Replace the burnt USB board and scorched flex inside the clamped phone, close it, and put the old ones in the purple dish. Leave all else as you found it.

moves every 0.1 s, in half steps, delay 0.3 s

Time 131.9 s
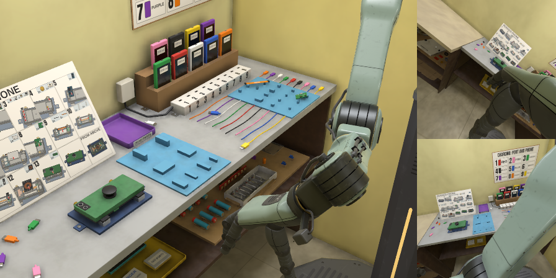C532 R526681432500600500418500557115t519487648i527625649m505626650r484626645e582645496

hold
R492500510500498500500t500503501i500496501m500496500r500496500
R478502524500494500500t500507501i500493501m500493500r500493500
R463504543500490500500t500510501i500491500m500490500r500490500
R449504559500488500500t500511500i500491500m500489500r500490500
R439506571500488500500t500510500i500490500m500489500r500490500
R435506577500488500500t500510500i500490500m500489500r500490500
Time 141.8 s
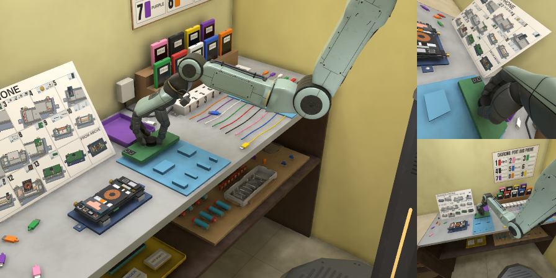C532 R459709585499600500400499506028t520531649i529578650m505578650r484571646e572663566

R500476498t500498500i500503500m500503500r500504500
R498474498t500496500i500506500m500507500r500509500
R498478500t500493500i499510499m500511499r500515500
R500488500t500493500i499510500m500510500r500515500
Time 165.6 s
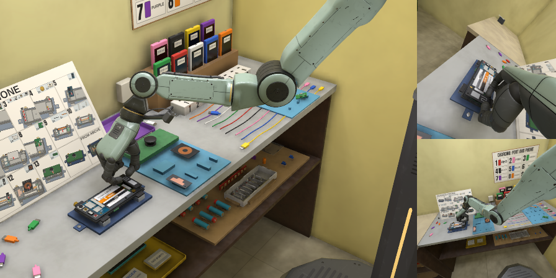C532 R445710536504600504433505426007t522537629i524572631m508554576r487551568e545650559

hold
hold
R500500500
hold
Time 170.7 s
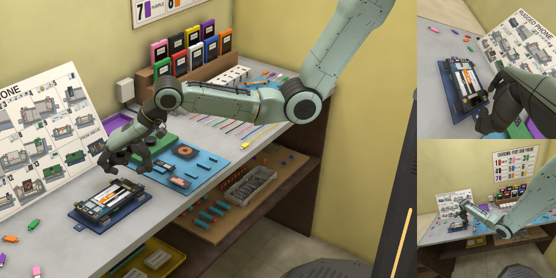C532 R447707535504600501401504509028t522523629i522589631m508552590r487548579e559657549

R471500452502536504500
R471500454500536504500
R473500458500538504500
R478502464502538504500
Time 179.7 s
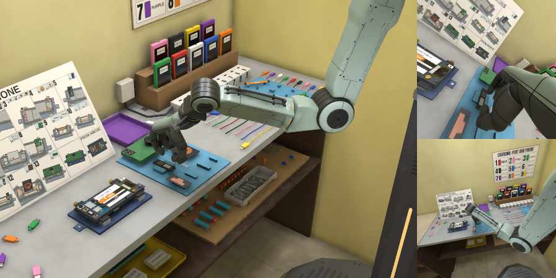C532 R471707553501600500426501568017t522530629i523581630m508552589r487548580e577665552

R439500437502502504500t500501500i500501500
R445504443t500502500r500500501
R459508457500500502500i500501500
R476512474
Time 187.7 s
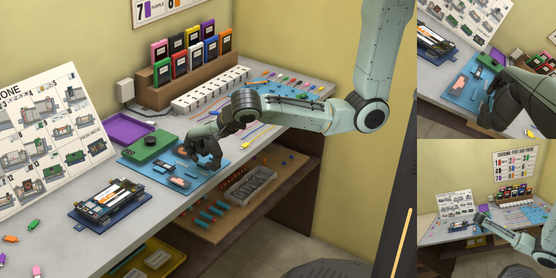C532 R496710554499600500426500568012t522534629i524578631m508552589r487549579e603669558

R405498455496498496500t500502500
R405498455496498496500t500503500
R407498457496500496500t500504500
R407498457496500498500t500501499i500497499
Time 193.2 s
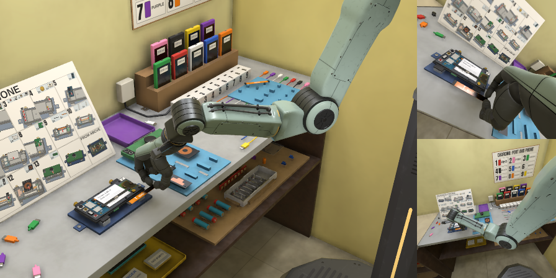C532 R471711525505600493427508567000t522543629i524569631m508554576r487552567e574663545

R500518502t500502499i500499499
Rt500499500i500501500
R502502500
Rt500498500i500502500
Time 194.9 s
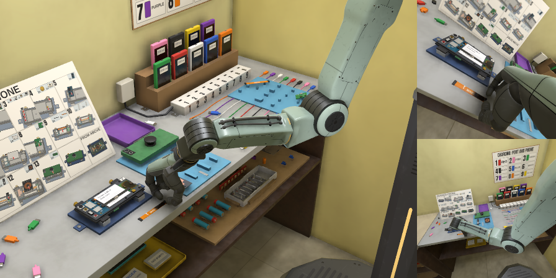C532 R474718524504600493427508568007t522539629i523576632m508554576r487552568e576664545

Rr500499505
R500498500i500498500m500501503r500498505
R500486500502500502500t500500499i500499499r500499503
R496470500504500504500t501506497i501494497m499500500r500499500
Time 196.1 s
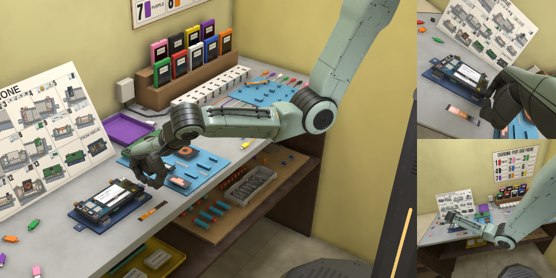C532 R459708527499600501426499567000t523545627i525568629m508552588r486549579e563658541

R488510502
hold
hold
hold
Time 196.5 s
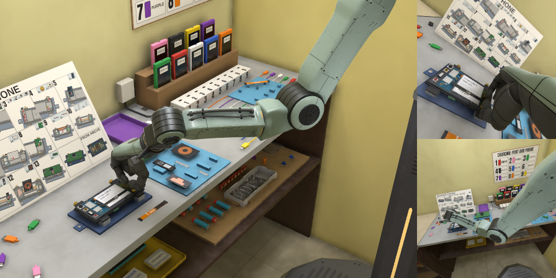C532 R450710528497600503425495566000t522543628i524570630m508552590r486548580e558656540

R502504500502500500500
R504508500
R502510498
R502512500
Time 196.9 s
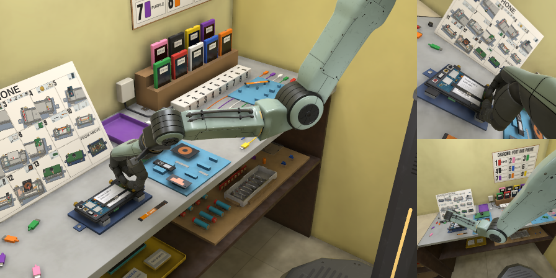C532 R450710529496600504425494566000t522543628i524570630m508552590r486548580e558656540

R500510500
R500508500
R500504500
hold
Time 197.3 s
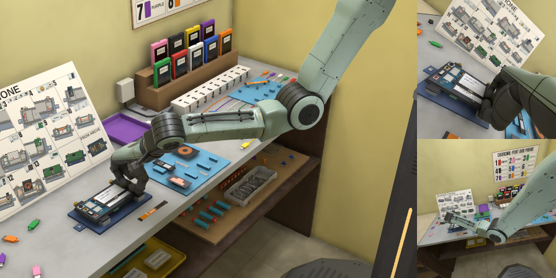C532 R450713528496600504425494566000t522543628i524570630m508552590r486548580e559656540

Rt500502500i500499500
Rt500505500i500495500
hold
Ri500495500
Rt500501499i500498499r500500499
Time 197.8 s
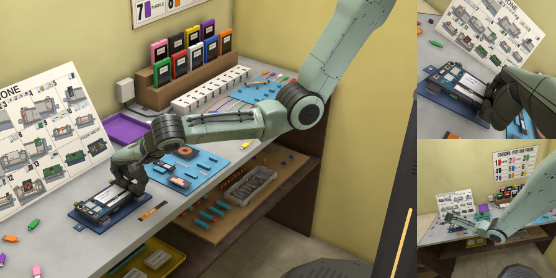C532 R450713528496600504425494566000t522544628i524570630m508552590r486548580e559656540

Rt501505497i501495497m500500497r500501497
Rt502509495i502491495m500499496r500500496
Rt502511494i502490494r500500496
Rm500500496r500500497
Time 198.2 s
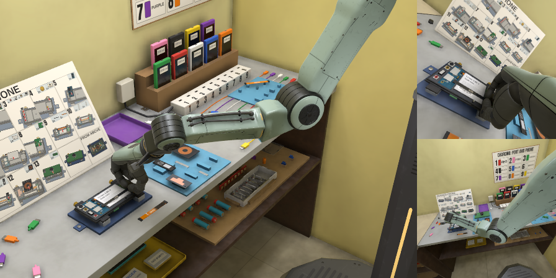C532 R450713528496600504425494566000t522545629i524568631m508552590r486548580e559656540

Rm500500496r500500497
Ri502489494m500500496r500500497
R500500500m500500496r500501497
R500496500m500500496r500501497
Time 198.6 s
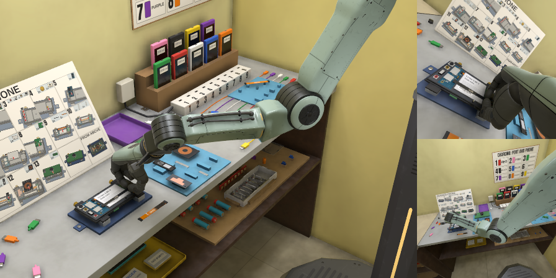C532 R450713528496600504425494566000t522545628i524568631m508552585r486548575e559656540

R500492500
R500488500m500501497r500501497
R500486500t501510495i502491495
R500486500m500501498r500501498
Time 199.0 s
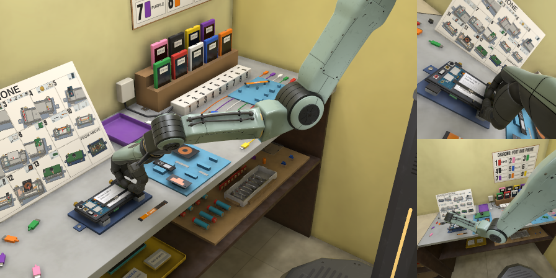C532 R450713528496600504425494566000t522545629i525567631m508552579r486549571e559656540

R500492500m500501498r500502498
Rt501506497i501494497
Rt501505497i501495497m500501499
hold
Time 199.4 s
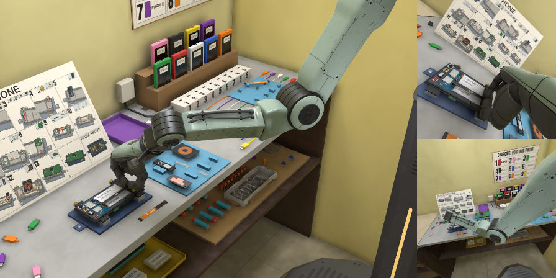C532 R450710528496600504425494566000t522545629i525567631m508553577r486550568e559656540

R500500500500502500500i500496498
R494502494496506498500t500504498
R488506486492508494500i500497498m500500501r500499501
R486512486m500500502r500499502
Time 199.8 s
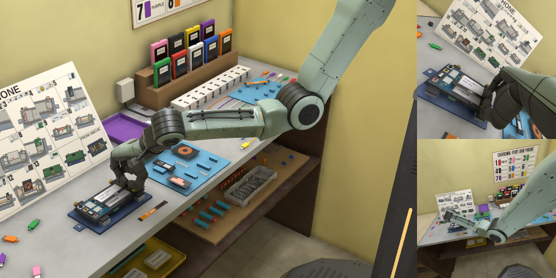C532 R450710528496600504425494566000t522545629i525567631m508554575r486552567e558656540

R490516490t500503499i500498499
R496510494500500498500t500501500i500499500m500500499r500501500
Rt500499500i500500501r500501498
Ri500501500
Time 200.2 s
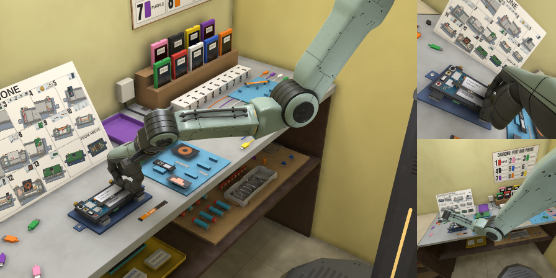C532 R448712526499600501428499569000t522545629i525568631m508554577r486551568e554653538

Rt500498500r500500499
Ri500502500
Rt500498500i499502500m500500501r500499501
Ri500502500
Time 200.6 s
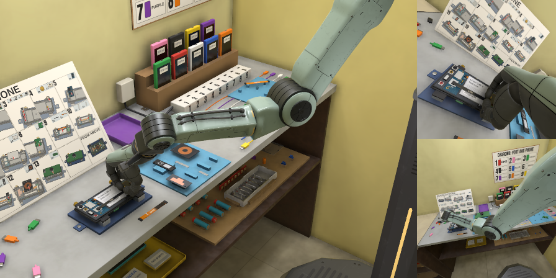C532 R448713525500600501428499569000t522544629i524569631m508554575r486552567e553652538

hold
R500498500m500499504r500499504
R500492500m500498508r500499506
R500484500m500498509r500499506
R500480500m500500507r500499507
Rm500501505r500499506
R500496500r500499504
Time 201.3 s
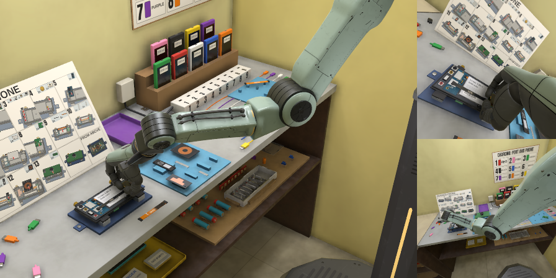C532 R448712525500600501428499569000t522542629i524570631m508553580r486550571e553652538

Rm500500502r500499502
hold
R500498502
R502494504500492502500
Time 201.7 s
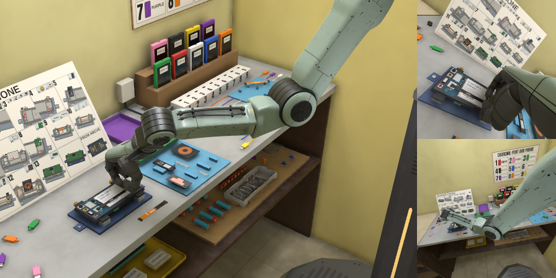C532 R448709525500600501428499569000t522542629i525571631m508552589r487548579e553652538

R502490504500482504500
R502492506500472504500
R502494506500466504500
R502498506498464504500
R502500506498464506500
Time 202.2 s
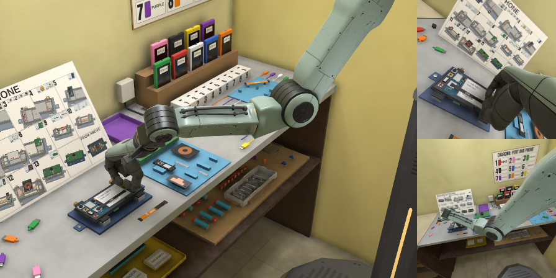C532 R448708526498600501422498562000t522542629i525571631m508552589r487548580e557655541

R502500508498464506500
R502498510498464506500
R502498508500464506500
R502500508500464506500
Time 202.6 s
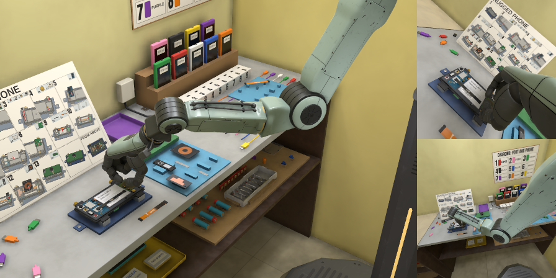C532 R448707527495600500409496541000t522542629i525571631m508552589r487548580e562658544

R502502508498462504500
R500500508498462504500
R502500510498464506500
R502500512498464506500
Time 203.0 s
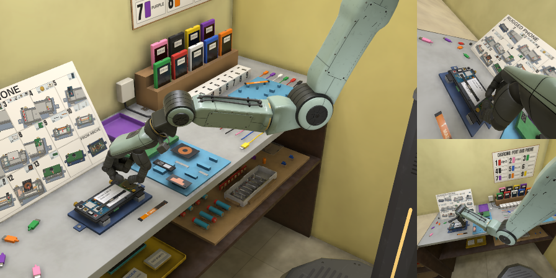C532 R448707529491600498401491510000t522542629i525571631m508552589r487548580e568661550

R502500510498464504500
R502500510500464504500
R500500510500464504500
R500502508498464504500
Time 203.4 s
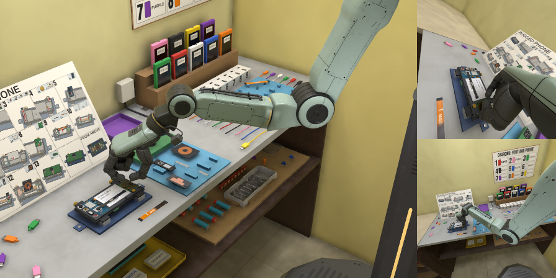C532 R449707531488599494402488482000t522542629i525571631m508552589r487548580e569662554

R502502508498464504500
R502502508498464504500
R500502508498464504500
R500504508500464504500
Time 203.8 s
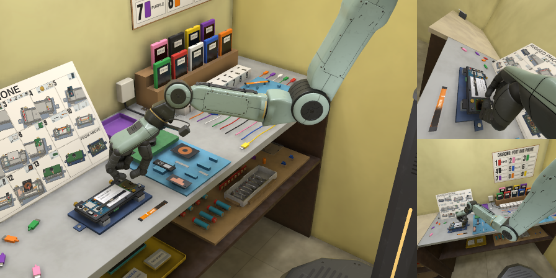C532 R449707532487599491412484455000t522542629i525571631m508552589r487548580e566661558

R502512508500472504500
R500516508498484502500
R502512506500494500500
R500502502500498500500
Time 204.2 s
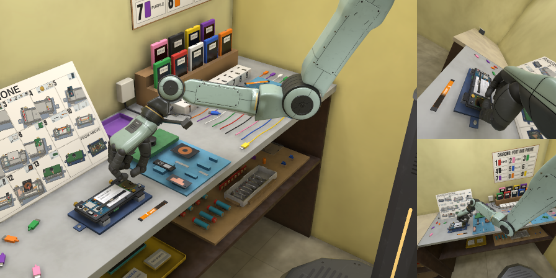C532 R449708534486598487428481433000t522542629i525571631m508552589r487548580e561659561

hold
hold
R500506498502500500500
R500512496
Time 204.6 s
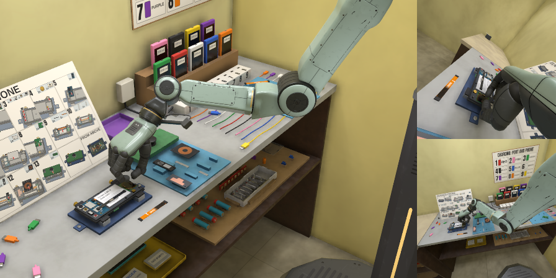C532 R449710535487598486431480430000t522542629i525571631m508552589r487548580e560658561

R500512498
R500510500
R500510500
R500510500
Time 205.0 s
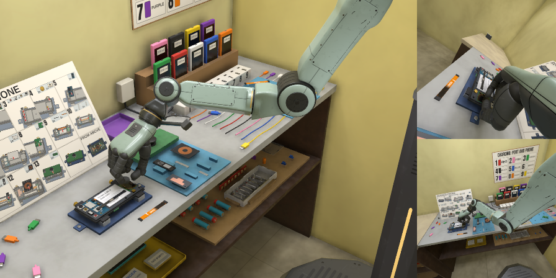C532 R449712534487598486431481430000t522542629i525571631m508552589r487548580e560658561

hold
hold
Rt501501501i500498500
Rt500499501i500495500
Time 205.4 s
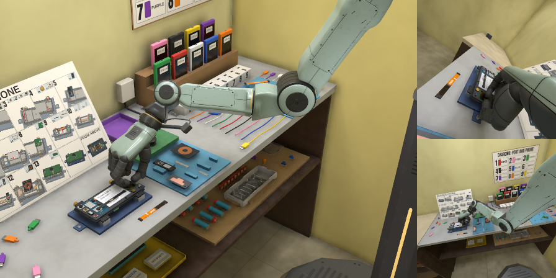C532 R449714535487598486431481430000t522543628i525571631m508552589r487548580e560658561

Ri500495500
Ri500495500
Rt500501500i500498499
Rt501508497i501494496m500500498r500501498
R502504500t502514494i503489493m500500496r500500496
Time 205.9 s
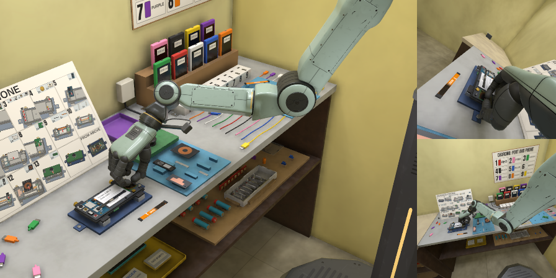C532 R449713534486598487431481430000t522543628i525566631m508552589r487548580e560658561

Rt503518491i504484490
Rt502517491m500500496r500500497
Rt502517491m500500496r500500497
Rm500500496r500500497
Rm500500496r500501497
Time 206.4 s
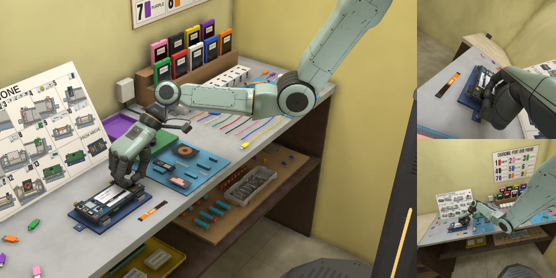C532 R449714535487598486431481430000t521544628i526566631m508552585r487548576e560658561

Rm500500496r500501497
R498496502
R498488502t505518491m500501497r500501497
R498484502
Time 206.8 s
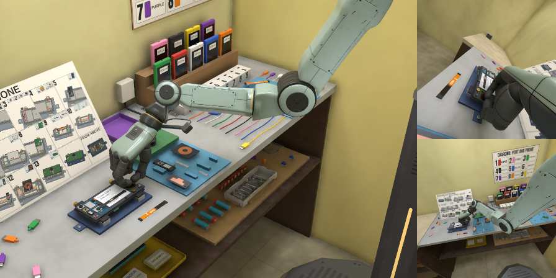C532 R450713534487598486432481430000t520544628i525566631m508553580r487549572e560658561

R498480502
R500482500t505518489m500501499r500501498
R500480500
hold
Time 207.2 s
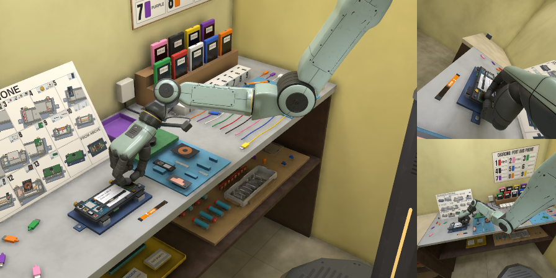C532 R449711535487598486431481430000t520544629i525566632m508553576r486550569e560658561

R500496500
hold
hold
R502498482502500498500
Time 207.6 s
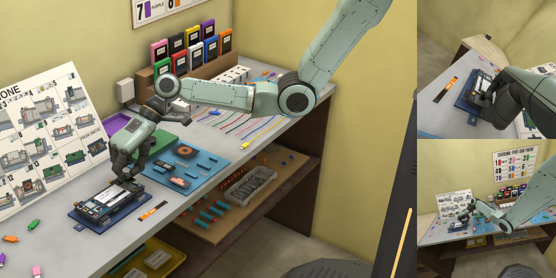C532 R449708535487598487431481430000t520544629i525566632m508554576r486551567e560658561

R504498464
R505498444500498498500
R509500428500498496500
R511500416502498494500
R513502408502496496500
